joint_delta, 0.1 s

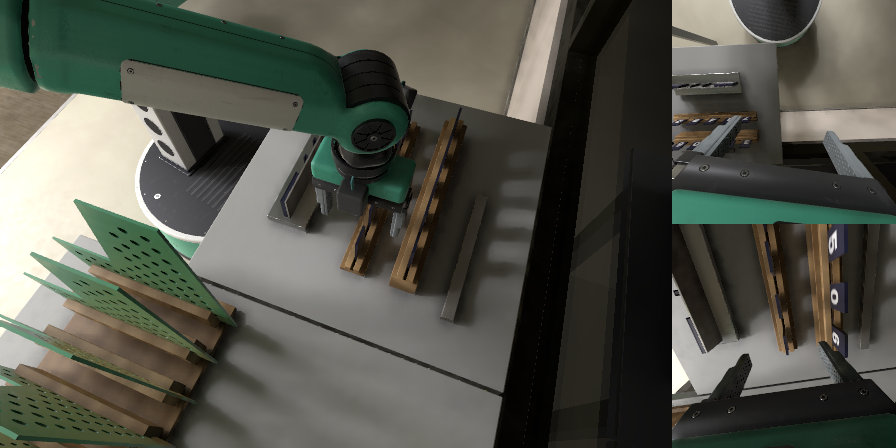R joints 116 30 -132 86 -63 66 -61, 664 -219 109, 0 1 -100, 98 22 0, 89. L joints 97 35 -64 110 -73 115 -99, 481 138 318, 0 0 -100, 0 100 0, 110. Torso joints 505. Camera 808 -467 593, -30 39 -87, 83 56 -3

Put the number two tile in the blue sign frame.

R465514535498456511515460 L501500500499501501500500 T499
